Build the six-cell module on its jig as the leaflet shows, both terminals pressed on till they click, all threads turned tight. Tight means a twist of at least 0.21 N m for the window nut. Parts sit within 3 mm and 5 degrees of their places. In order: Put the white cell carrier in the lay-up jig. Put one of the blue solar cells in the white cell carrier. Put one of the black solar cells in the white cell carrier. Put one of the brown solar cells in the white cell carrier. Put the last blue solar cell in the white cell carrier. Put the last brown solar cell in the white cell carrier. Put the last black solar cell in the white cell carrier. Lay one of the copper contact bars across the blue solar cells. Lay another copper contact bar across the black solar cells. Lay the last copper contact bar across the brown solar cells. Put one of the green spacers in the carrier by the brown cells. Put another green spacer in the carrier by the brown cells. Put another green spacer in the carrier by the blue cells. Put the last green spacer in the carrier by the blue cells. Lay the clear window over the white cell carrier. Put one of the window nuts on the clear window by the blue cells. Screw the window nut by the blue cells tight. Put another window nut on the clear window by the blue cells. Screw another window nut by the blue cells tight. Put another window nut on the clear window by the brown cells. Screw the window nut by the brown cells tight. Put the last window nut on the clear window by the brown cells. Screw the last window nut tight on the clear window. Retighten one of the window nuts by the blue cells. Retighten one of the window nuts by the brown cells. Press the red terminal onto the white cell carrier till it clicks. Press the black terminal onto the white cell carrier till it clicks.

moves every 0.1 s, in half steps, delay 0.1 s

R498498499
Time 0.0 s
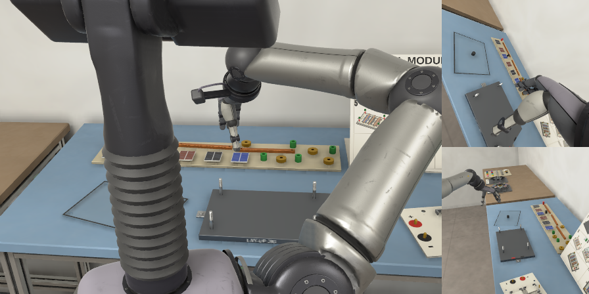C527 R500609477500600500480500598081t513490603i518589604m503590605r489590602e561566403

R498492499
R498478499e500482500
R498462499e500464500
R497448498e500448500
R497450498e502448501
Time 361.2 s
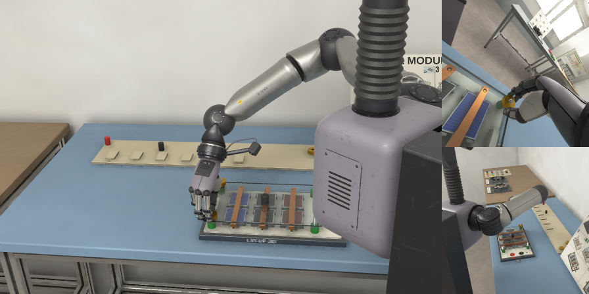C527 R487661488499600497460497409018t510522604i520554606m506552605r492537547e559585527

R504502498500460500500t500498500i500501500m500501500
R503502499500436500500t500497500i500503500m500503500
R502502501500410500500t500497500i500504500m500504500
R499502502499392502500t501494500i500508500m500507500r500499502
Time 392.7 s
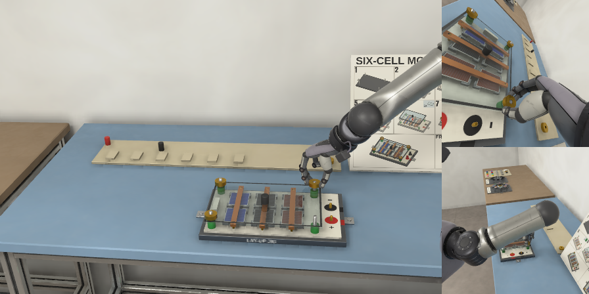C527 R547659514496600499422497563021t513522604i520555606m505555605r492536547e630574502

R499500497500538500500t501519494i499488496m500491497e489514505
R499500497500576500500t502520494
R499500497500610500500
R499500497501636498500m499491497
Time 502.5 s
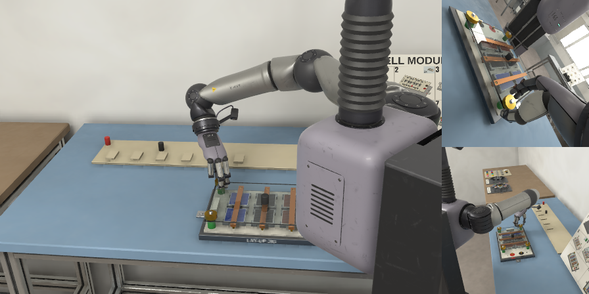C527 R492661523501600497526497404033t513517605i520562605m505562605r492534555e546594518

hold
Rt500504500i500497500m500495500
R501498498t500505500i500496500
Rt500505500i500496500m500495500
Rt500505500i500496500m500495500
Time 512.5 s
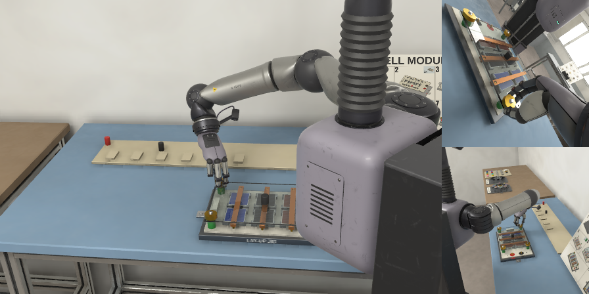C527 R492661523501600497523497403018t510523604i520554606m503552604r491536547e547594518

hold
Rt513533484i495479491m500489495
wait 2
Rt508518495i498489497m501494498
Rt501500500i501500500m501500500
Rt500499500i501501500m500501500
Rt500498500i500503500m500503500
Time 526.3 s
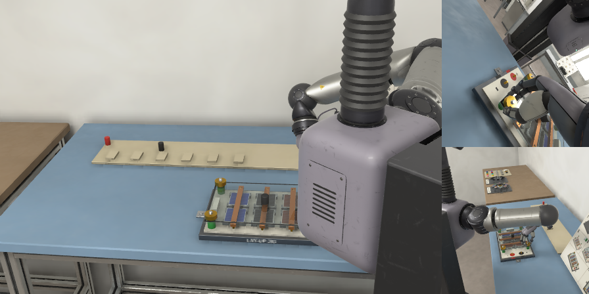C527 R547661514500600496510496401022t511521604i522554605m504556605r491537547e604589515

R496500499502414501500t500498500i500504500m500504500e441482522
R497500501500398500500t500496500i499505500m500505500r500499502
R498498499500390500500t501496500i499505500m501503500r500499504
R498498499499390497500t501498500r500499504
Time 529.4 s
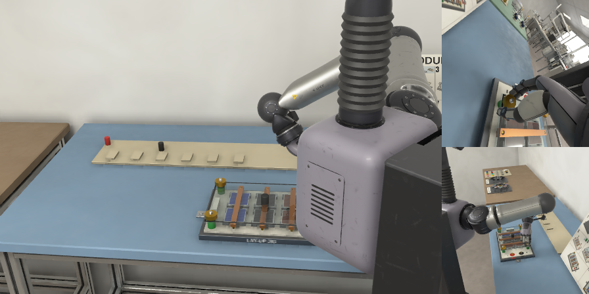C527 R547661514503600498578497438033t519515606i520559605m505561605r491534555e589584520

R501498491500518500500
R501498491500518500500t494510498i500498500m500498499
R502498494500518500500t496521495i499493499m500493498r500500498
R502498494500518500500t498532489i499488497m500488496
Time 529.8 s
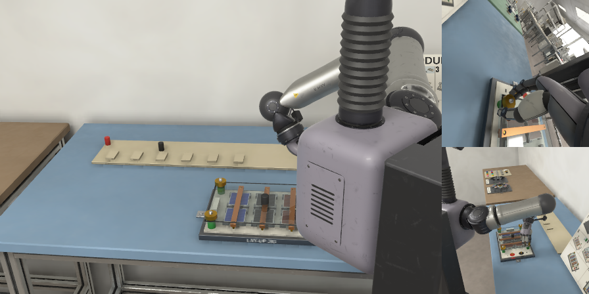C527 R547661514503600498572497431029t518516605i520557605m505558604r491534555e591584519

R503498492500518500500t499537485i498486496m500486495r500500498
R501498491500518500500r500500498
R500498490498518499500t497530486i498485495m499488495r500500498
R500498490498520499500r500500498
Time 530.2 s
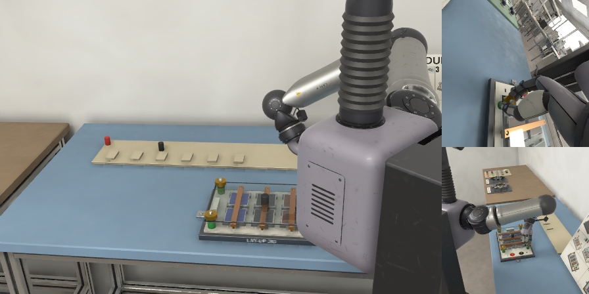C527 R547661514503600498566497425017t520525604i519555605m505554604r491534552e592585519

R500498490499520502500r500500498
R500498490499520502500r500500498
R498498492500520500500
R497498491500520500500i499487495r500501498
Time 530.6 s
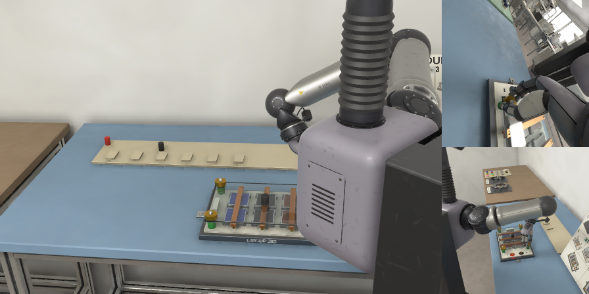C527 R547661514502600498559497419016t520525604i519554605m504553603r491534550e594585519

R497498491500518500500
R497498491500514500500e514510497
Rr500501498
hold
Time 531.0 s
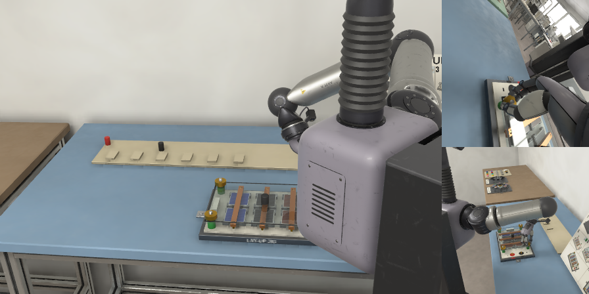C527 R547661514502600498553497415016t520525604i520553604m504553603r491535548e595586518

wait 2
Rt498524491i498490497m501491497
Rt499508498i499497499m500497499
Rt500499500i500501500m500501500
R498498492t500498500i500502500m499502500
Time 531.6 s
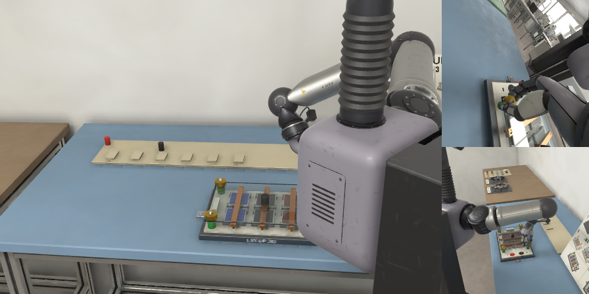C527 R547661514502600498553497415018t520523604i520554605m504554604r491536547e595587518

Rt499498499i500503500m499504500
Rt499498499i500504500m500505500
Rt494496500i500505501m501505501r500499504
Rt492496500m501504501r500498505
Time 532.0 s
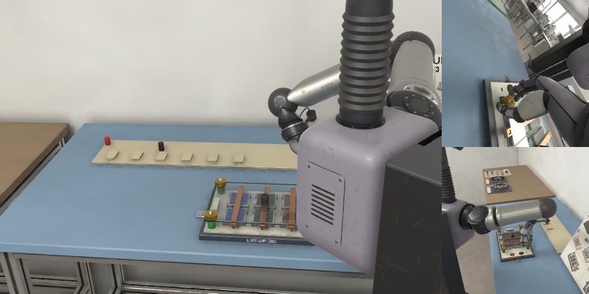C527 R547661513502600498552497415027t521519604i520558605m504558604r491536547e596587518

Rt491497500i500503500r500498506
Rt492498500i500502500m501502501r500499505
Rt497500500
Rt501501500
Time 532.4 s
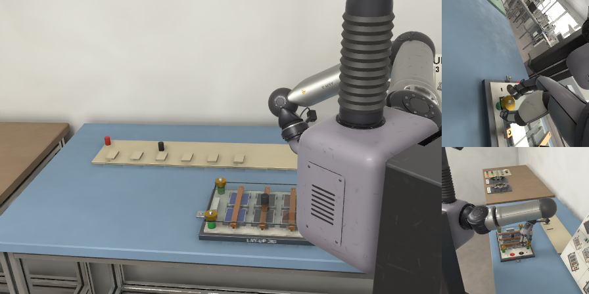C527 R547661513502600498552497415035t511515604i520562605m505562605r492534554e596587518

R498498499t502502500r500500501
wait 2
R498474499
R498448499
R498426499
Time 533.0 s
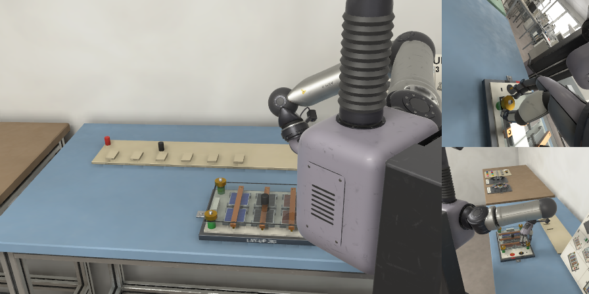C527 R547659513502600498552497414033t512516604i520562605m505562605r491534555e596586518

R499422497
R499440497
hold
hold
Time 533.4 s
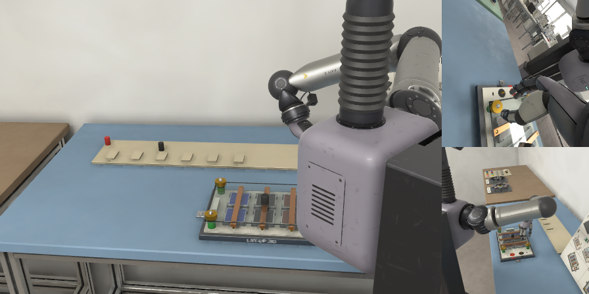C527 R547648513502600498552497414033t512516604i520562605m505562605r491534555e599583516

hold
hold
hold
B504503500
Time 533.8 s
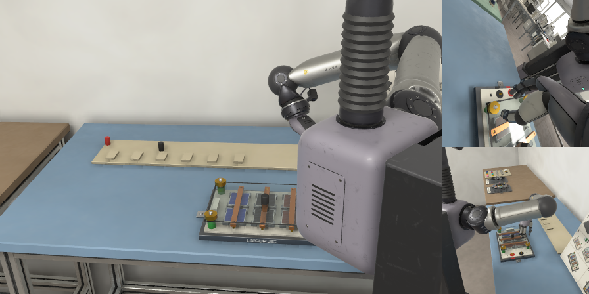C527 R547647513502600498552497414033t512516604i520562605m505562605r491534555e599583516

B510507500
B518513500
B526519500
B533524500
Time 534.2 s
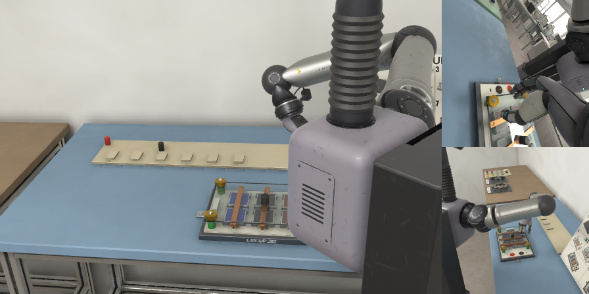C527 R540647515502600498552497414033t512516604i520562605m505562605r491534555e591583518

B540529500
B545533500
B550536499
B554539499
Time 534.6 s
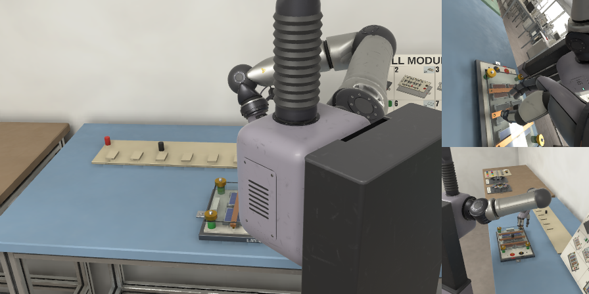C527 R518647520502600498552497414033t512516604i520562605m505562605r491534555e570583523

B557541500
B559543500
B560543500
B560543500
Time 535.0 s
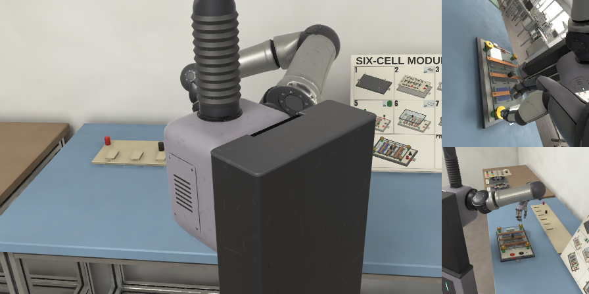C527 R489647527502600498552497414033t512516604i520562605m505562605r491534555e541583530

B559542500
B557541499
B553539499
B548536500
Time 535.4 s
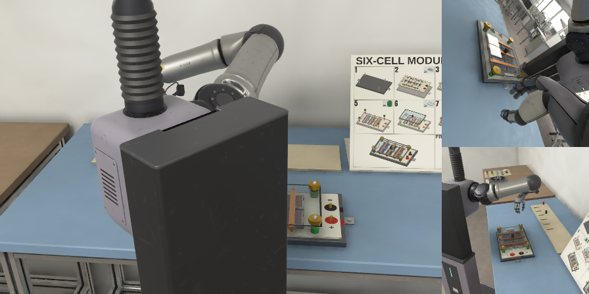C527 R461647534502600497551497414033t512516604i520562605m505562605r491534555e513583536

B543532500
B538527500
B532522500
B524517500
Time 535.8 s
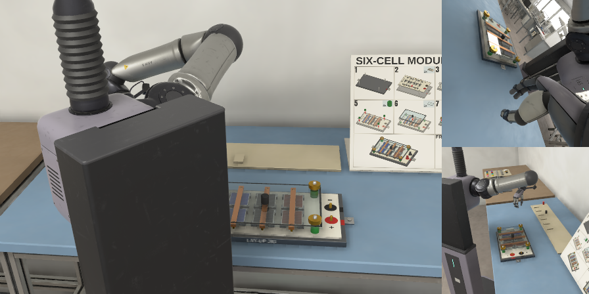C527 R442647538502600498551497414033t512516604i520562605m505562605r491534555e494583541

B516512500
B509507500
hold
hold
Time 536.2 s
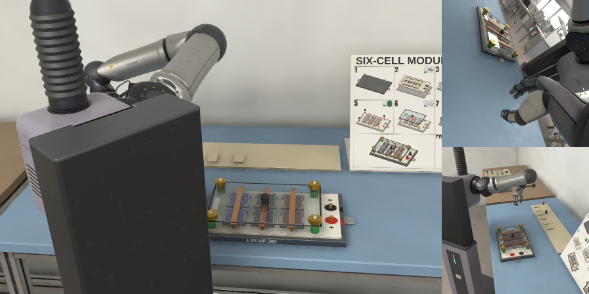C527 R436647539502600498551497414033t512516604i520562605m505562605r491534555e489583542

R499498502500498500500i500499500m500499500
R488498521500484500500t500504500i500495500m500495500
R474498545500468500500
R457500582500444500500t500504500
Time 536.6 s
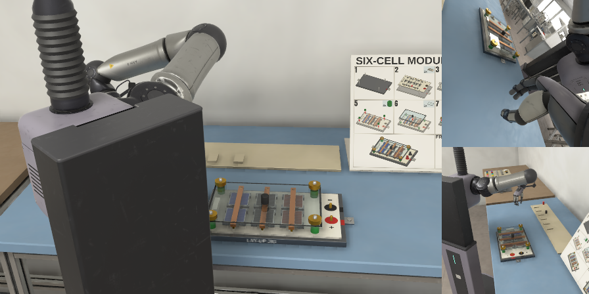C527 R435647542502600498557497418027t512519604i520558605m505558605r491534555e486582543

R443500614500424500500t501507499i499496499m500497499e380472522
R433500636500408500500t500502500i499500500m500499500e356460512
R426498648500398500500t501504499i500497499m500497499e346458501
R425498655503394499500t500498500i500501500m500501500e355472492
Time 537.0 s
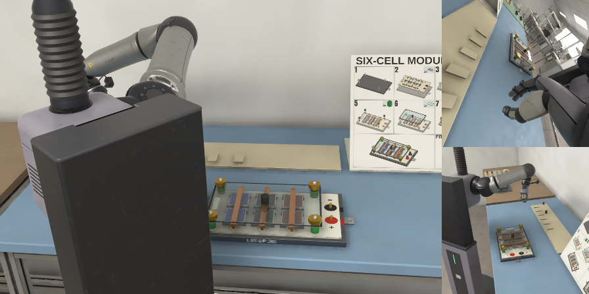C527 R426648561503600498586497449020t513523604i519556605m505556605r491534555e466577546

R423494656503392499500e370492488
R425496657503392499500t500498501i500502501
R426498656503394499500t500499501
R429514648503398499500
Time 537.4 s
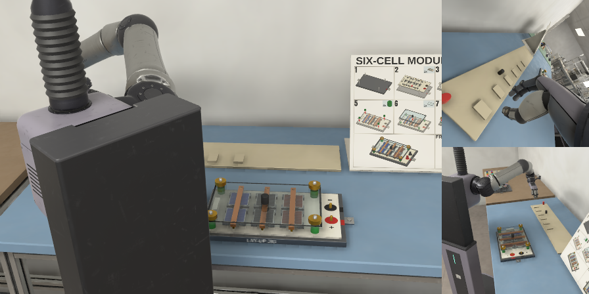C527 R415648586503600499600497504023t513522604i520557605m505557605r491534555e446578544

R438530632503410499500
R456552591503436499500
R476564552503462499500
R491552520
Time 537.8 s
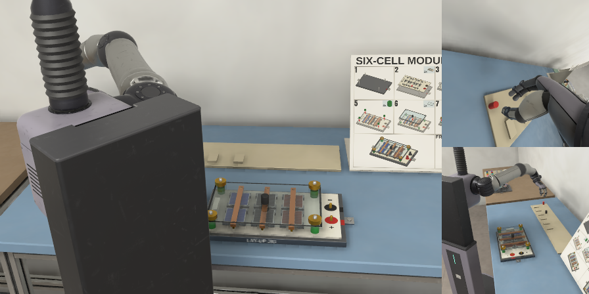C527 R407654603503600500591497542023t513522605i520557606m505557605r491534555e437587543

hold
hold
hold
R499500497
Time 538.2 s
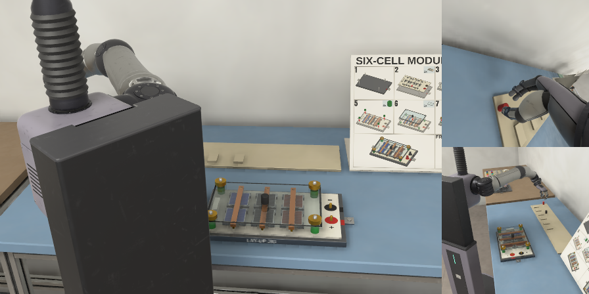C527 R406658604503600501589496545023t513522605i520557606m505557605r491534555e436590543

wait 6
R499496497
hold
hold
hold
hold
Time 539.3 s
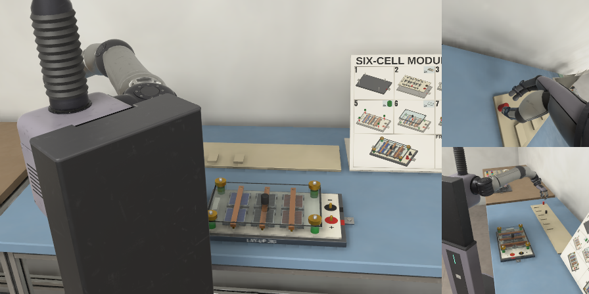C527 R406658604503600501590497544023t513522605i520557606m505557605r491534555e436590543

hold
R507508493
R514520487
R517534485
R515540486
R510538490
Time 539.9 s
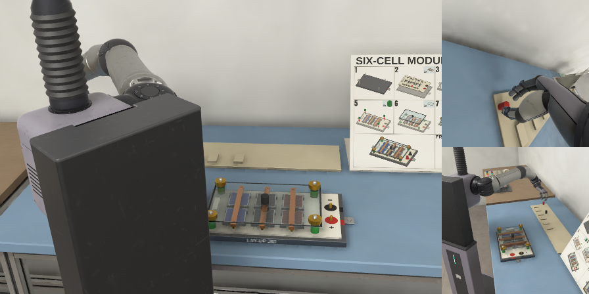C527 R409663602503600501590497544023t513522605i520557606m505557605r491534555e438590544

R506530492
R503518495
hold
hold
